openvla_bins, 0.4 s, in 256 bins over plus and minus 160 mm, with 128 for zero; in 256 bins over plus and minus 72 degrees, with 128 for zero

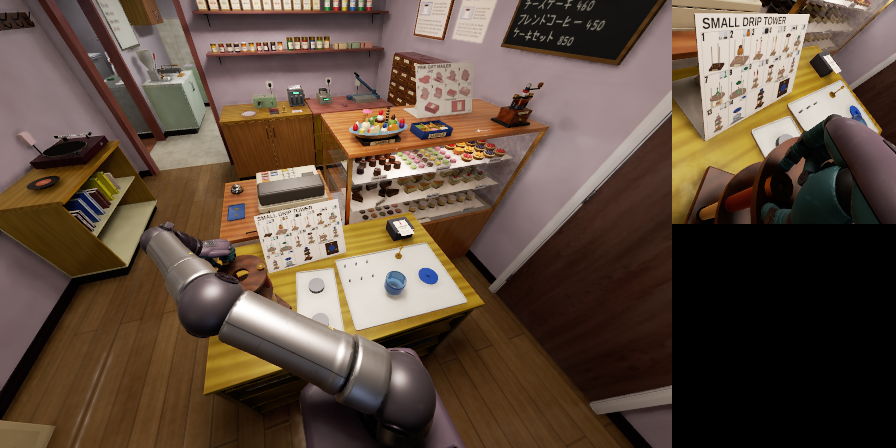R -392 134 797, 0 72 70, 75 -46 47, 20, tips 15 22 124, 15 71 125, 6 43 73, -10 41 62, -22 39 57. Base. Camera 978, 0 -72 -70

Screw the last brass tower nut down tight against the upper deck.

128 127 127 128 71 74 54 128 128 128 128 128 128 129 127 129 128 128 129 129 128 129 128 128 128
